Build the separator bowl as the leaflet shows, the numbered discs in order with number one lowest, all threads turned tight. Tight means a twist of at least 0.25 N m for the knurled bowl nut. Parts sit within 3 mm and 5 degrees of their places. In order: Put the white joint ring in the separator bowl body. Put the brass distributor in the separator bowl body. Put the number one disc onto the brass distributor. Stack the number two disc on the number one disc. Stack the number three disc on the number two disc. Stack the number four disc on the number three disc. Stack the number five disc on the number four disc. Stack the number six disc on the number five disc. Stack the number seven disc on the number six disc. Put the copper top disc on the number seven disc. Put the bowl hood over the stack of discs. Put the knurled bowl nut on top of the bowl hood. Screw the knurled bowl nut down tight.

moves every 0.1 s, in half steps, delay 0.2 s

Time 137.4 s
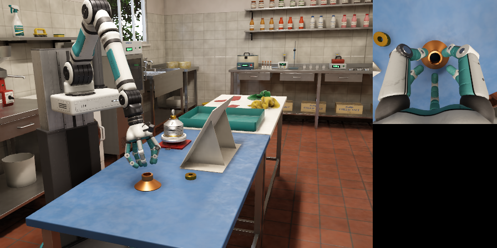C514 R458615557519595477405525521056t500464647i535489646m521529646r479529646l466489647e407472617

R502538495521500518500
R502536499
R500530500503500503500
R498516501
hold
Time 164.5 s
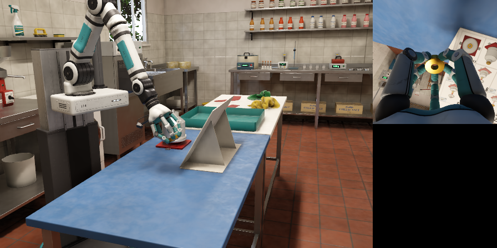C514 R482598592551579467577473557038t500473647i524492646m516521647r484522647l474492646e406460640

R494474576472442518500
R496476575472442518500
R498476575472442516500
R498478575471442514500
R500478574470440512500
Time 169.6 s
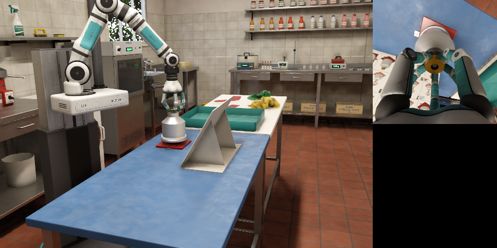C514 R478588688499600500589500545038t500473647i525492646m516521646r484522646l474491646e405457672

R500500500500604500500
R501500497500606500500
R499500498500606500500
R499500498499606498500
R499500498499606498500
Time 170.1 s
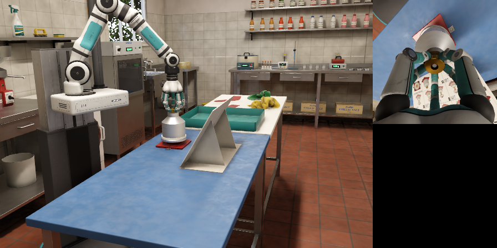C514 R478588689500600500588500452038t500473647i524492646m515521646r484522646l474491646e405457672

R499500498500606500500
R499500498500606500500
R499500498500604500500
R497500499500604500500
R497500499500606500500
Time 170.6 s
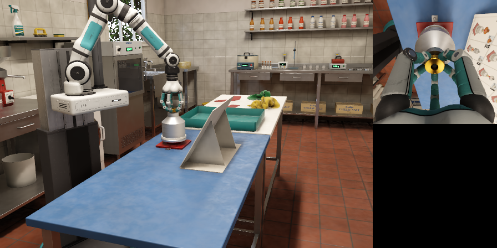C514 R479588688500600500509500400038t500473647i524492646m515521646r483522646l474491646e405457672

R497500499500606500500
R498500501500604500500
R498500501500602500500
R498498501500586500500
R498498501500564500500
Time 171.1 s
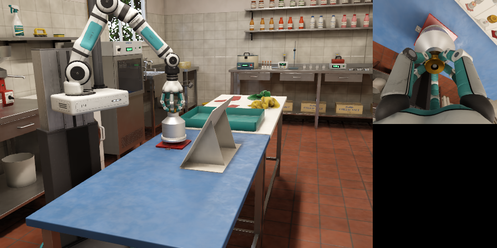C514 R479588688500600500430500429038t500474647i524492646m515522647r484522647l474492646e405457672

R498498501500534500500
R498498501499512498500
hold
hold
R498500501t500511495i488504494m489489493r510488494l513504494
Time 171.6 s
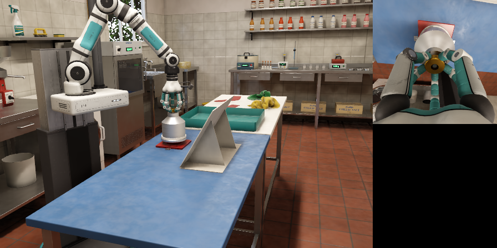C514 R479588688500600500408500461038t500474647i525492646m515522647r484522647l474492646e405457672

Rt500504498i496501498m496496498r503496498l505501498
Rt500499500i501500500m500501500r499500500l499500500
hold
Rt500499500m500501500r499500500
Rt500499500i500499500r500501500l499499500
Rt500497500i502499500m501502500r499502500l497499500
Rt500493500i507497500m504505499r496506499l493497500
Ri508497499m505506499l494498500
Ri505498500m503504500r498503500
Rm501501500l499500500
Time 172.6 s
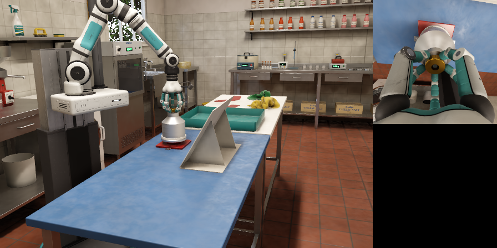C514 R479588688500600500408500461047t500469647i529491647m518525647r481526647l470490646e405457672

hold
R497498499500496500500
R497498499500476500500
R498498501500452500500
R498498501500426500500
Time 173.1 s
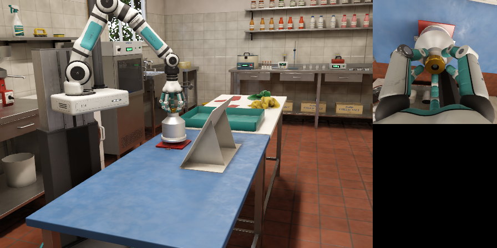C514 R479588688500600500411500454055t500465647i534489647m521529647r479529647l466489646e405457672

R497498499500406500500
R499498498500396500500
R499498498500394500500
R497498499500394500500
R497498499500394500500
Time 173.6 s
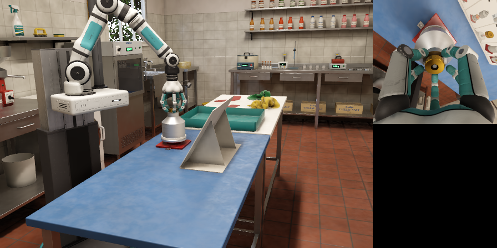C514 R479588688500600500476500403055t500465647i534489647m521529647r479529647l466489646e405457672

R498498501500394500500
R498498501500394500500
R497500499500394500500
R497498499500394500500
R497498499500394500500
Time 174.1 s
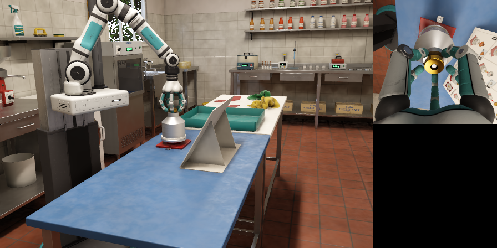C514 R479588688500600500560500420055t500465647i534489647m521529647r479529647l466489646e405457672

R497498499500394500500
R497498499500394500500
R497498499500394500500
R498498501500394500500
R498498501500396500500
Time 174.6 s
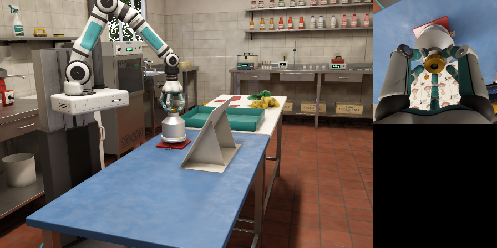C514 R479588688500600500600500507055t500465647i534489647m521529647r479529647l466489646e405457672

R497498499500396500500
R497500499500394500500
R497500499500394500500
R498498501500394500500
R497498499500394500500
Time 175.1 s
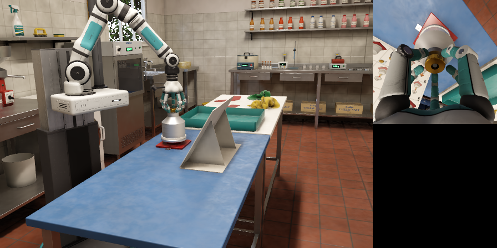C514 R479589688500600500549500587055t500465647i534489647m521529647r479529647l466489646e405457672

R497498499500394500500
R497498499500396500500
R498496501499420498500
R498494501499448498500
R497496499500474500500
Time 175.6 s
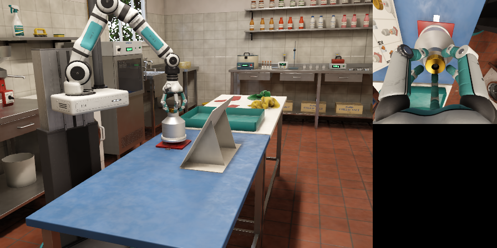C514 R479588688500600500457500590055t500465647i534489647m521529647r479529647l466489646e405457672

hold
hold
hold
Rt500504500i497501500m498497500r502497500l502501501
Rt500508500i494502500m496495500r504494500l505502501
Rt500511500i491503500m494492500r506492500l509503500
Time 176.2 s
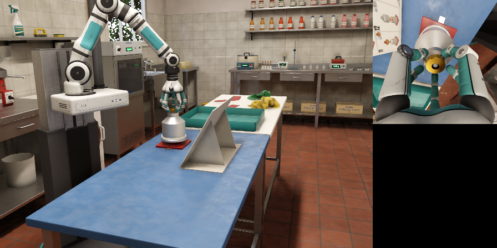C514 R479588688500600500443500582054t500465647i533489647m520528647r479528647l467489646e405457672

Rt500506500i489503500m494491500r507491500l511503500
Rt500506500i495501500m497496500r504495500l506502500
Rt500503499i498501499m499498499r502498499l501500499
Rt500508497i491503496m495493496r506493496l507502496
Rt500512494i484505492m490487492r510487492l514505492
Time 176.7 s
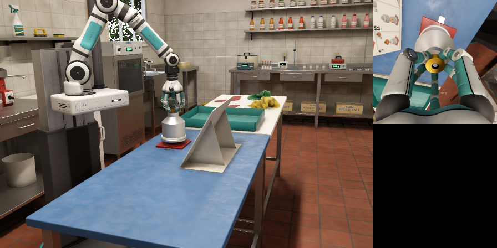C514 R479588688500600500443500582040t500473648i527491648m517523648r484522648l474492648e405457672

R498498501t500516492i480507489m487482489r513482489l519506490
Rm488483490l518506491
R498496501500510500500
R498496501500532500500t500514493i481507491r512483490l517506492
R498496501500558500500
R498496501499584498500
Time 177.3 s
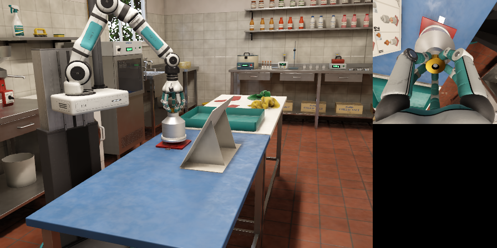C514 R479588688500600500445500583037t500475647i526491647m516523647r484522647l475492646e405457672

R498496501499600498500
R498496501502604499500
R498496501502604499500
R498496501500606500500
R499496503500606500500
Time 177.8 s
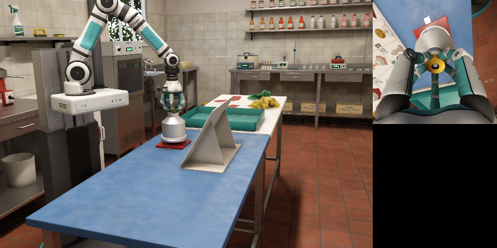C514 R479588688500600500517500599037t500474647i526491647m516522647r485522647l476492646e405457672

R499496503500606500500i481509490r511483490
R499496503499606498500
R501496502499606498500
R501496502500606500500
R500496500502606499500
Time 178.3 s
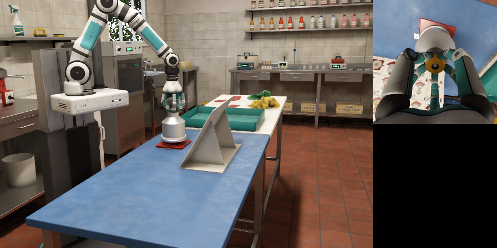C514 R478588688500600500591500541037t500474647i526491647m516522647r484521647l475492646e405457672

R500496500501604497500
R500496500499604498500
R501496502500606500500t500515493i482508491m490483491l517508491
R502496499500606500500
R502494499500606500500
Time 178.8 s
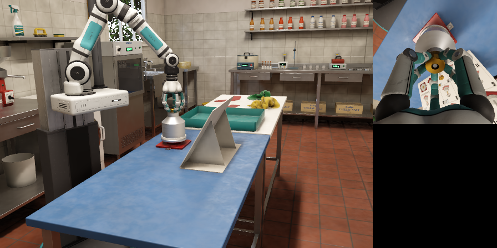C514 R478588688500600500585500448037t500474647i526491647m515522647r484521647l475491647e405457672

R502494499499606498500
R502494499499606498500
R502494499501606497500
R502494499501606497500
R499494498500606500500
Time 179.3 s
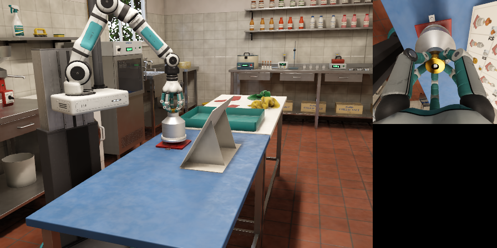C514 R478588688499600500505500400037t500474647i526491647m516522647r484522647l475492647e405457672

R499494498500604500500
R499494498499596498500
R499494498499578498500
R499494498500556500500
R499494498500528500500
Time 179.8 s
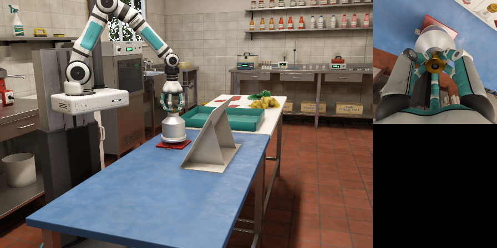C514 R479588688500600500421500439037t500474647i526491647m516522647r484522647l475492647e405457672

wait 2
Rt500512494i485508492m491485492r510485491l515506492
Rt500505498i493503497m496493497r504493497l506503497
Rt500499500i500499500m500500501r500500501l499500500
Ri501500500m501500500r500501500
Rt500499500i501500500m501500500
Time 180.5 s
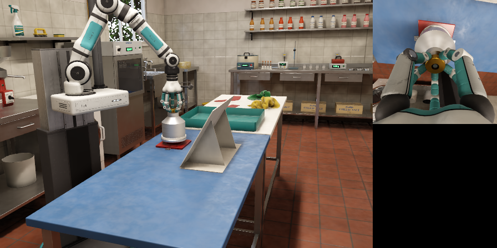C514 R479588688500600500408500461039t500474647i526491647m516523647r483522647l474492647e405457672

Rm501500499r500500499l500500499
Rt500498500i502499500m501501499r499501499l499499500
Rt500494500i505498500m503505499r497504499l495498500
Rt500493499i507498499m504506499r496506498l492497499
Ri505499500m503504500r497504500l495498500
Rm502501500r499502500
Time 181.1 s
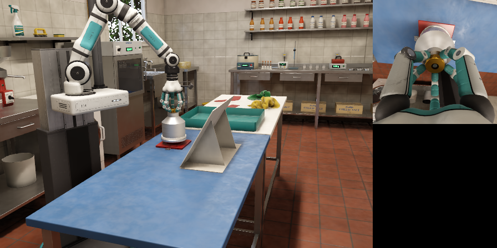C514 R479588688500600500408500460050t500468647i531490647m519527647r480527647l469490647e405457672

hold
R497498499500498500500
R497498499500482500500r500499500
R498498501500458500500
R498498501500430500500
R497498499500408500500
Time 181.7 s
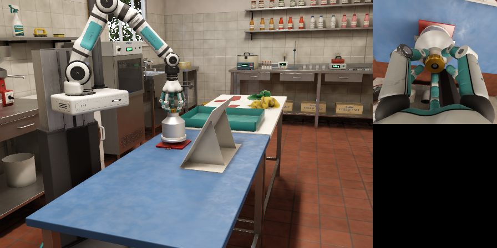C514 R479588688500600500411500455055t500465646i534489647m521529647r479529647l466489647e405457672

R497498499500398500500
R497498499500394500500
R497498499500394500500
R497498499500394500500
R498498501502394499500
